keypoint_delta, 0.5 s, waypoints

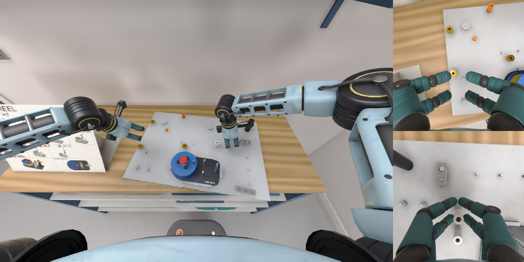R 168 516 340, 29 96 -2, -9 1 -100, 1, tips 19 -10 129, 19 7 128, -19 16 130, -19 -16 130. L -264 437 335, 11 90 41, 97 0 -26, 21, tips 19 18 109, 19 -18 109, -19 -19 109, -19 19 109. Base. Head 0 52. Camera 582, 0 78 62, 100 0 0

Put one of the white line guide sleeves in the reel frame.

R500481500499500495500500504t500499500i500500500m500496499r500504499 L500500500505500499496500501i500500499m500500500r500500500 B500500500
